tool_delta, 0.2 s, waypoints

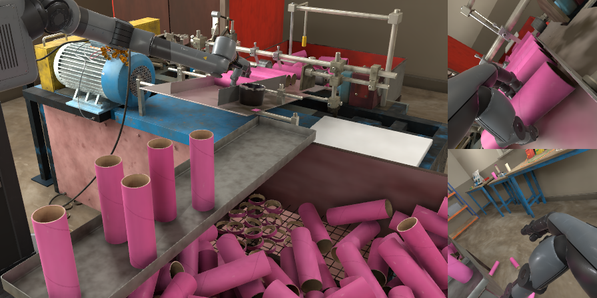R -595 475 698, 88 45 -12, -18 8 -98, 96, tips 17 -13 122, 29 106 123, 6 107 125, -18 107 121. L 52 589 1721, -10 95 31, -56 20 -80, 50, tips 16 -13 123, 27 -80 125, 6 -81 125, -16 -81 121. Base. Camera 847, 0 45 89, 100 1 0

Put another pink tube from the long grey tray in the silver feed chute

R500500500 L500500501500500500513t500509500i501495500m500495500r499495500 B500500500
